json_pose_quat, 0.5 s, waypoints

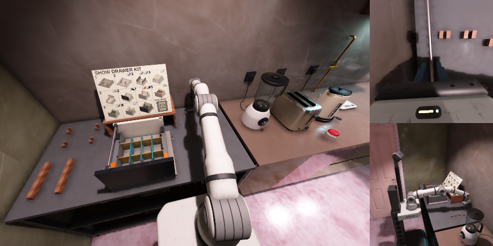R 836 -139 50, 15 -14 -98, -99 -10 -13, 26. Base. Camera 3 133 739, 68 -15 -71, -21 -98 0
{"arm": {"position": [0.836, -0.139, 0.050], "rotation": [0.003, 0.734, -0.671, 0.103], "gripper": 0.026}, "base": [0.000, 0.000, 0.000]}

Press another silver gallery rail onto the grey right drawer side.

{"arm": {"position": [0.839, -0.140, 0.032], "rotation": [0.001, 0.733, -0.671, 0.106]}}
